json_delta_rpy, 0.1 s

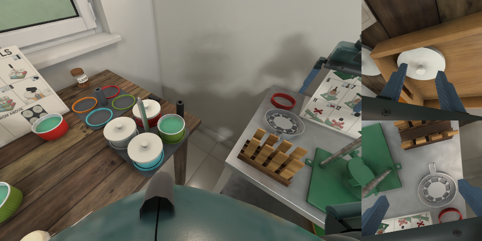R 369 -430 248, 0 0 -100, 70 71 0, 110. L 281 755 90, -10 39 -92, -97 -25 0, 45. Base. Camera 108 -9 492, 67 -7 -74, -11 -99 0

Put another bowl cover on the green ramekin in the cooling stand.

{"left": {"position": {"x": -4.1, "y": 9.0, "z": -6.2}, "rotation": {"roll": 0.2, "pitch": 0.2, "yaw": 0.6}}}
